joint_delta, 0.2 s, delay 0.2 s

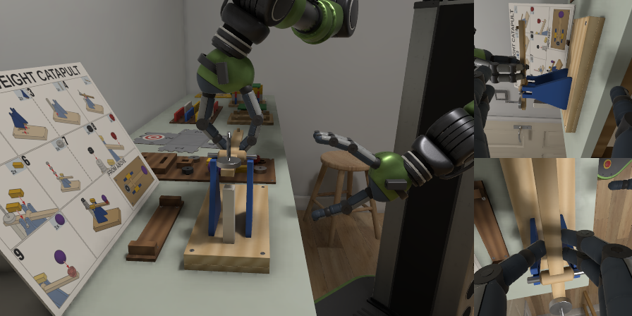R joints -23 11 87 -29 -81 -115, 536 -63 906, -6 12 -99, -75 64 12, 11, tips 0 -14 144, 12 14 146, -12 15 146. L joints -26 -23 81 42 -15 -50, 394 8 838, 76 -64 -4, -3 2 -100, 126, tips 0 75 145, 12 -74 147, -12 -74 147. Torso joints 746. Base. Camera 868 399 1069, -56 -77 -31, -81 59 0

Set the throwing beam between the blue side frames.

R499499480498519511489t500525486i500476488m500476489 L500500500502500498500 B500500500
